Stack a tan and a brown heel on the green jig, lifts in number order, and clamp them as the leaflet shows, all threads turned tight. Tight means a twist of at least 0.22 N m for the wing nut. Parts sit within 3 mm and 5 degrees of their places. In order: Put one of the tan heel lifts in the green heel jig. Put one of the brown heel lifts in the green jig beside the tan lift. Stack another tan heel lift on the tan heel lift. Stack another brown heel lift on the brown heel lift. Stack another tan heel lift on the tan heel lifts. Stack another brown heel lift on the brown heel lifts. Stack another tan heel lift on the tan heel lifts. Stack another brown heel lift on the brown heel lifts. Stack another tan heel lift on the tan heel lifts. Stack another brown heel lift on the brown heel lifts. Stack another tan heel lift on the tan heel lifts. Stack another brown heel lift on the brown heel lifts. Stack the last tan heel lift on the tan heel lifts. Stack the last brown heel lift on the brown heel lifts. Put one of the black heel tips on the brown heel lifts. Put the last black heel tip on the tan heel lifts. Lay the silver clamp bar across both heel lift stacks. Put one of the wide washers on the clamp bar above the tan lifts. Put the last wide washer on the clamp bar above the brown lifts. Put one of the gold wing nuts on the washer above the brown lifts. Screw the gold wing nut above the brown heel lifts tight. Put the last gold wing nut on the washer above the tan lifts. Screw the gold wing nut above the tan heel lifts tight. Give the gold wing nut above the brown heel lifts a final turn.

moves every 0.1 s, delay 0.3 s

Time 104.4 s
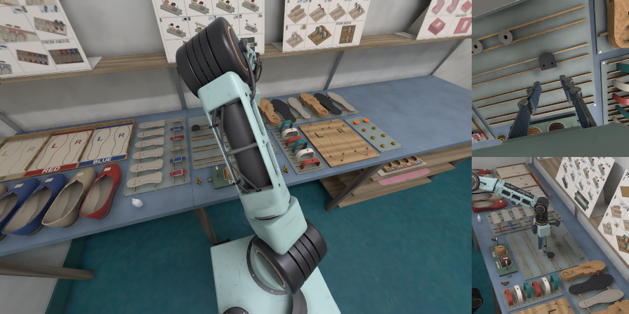C550 R508623398500600499596500527049e490526320

R500504500
hold
hold
hold
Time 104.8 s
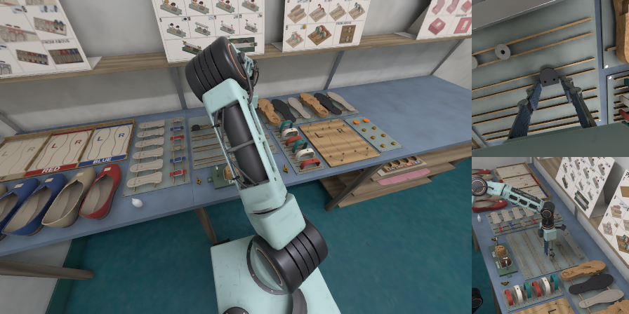C550 R506631406500600499596500527049e489532326

hold
R500500500500500500482
hold
hold
hold
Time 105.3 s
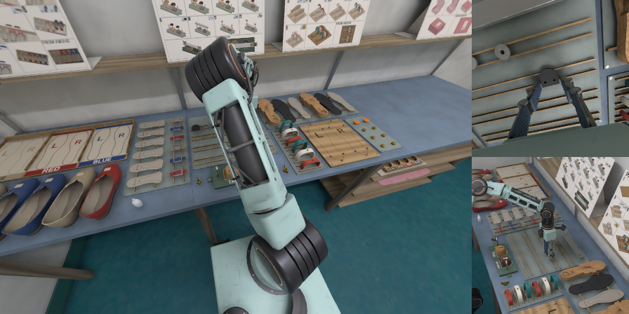C550 R506631406500600500596500527049e489532326

hold
hold
R500494499
R500483498
R502477487
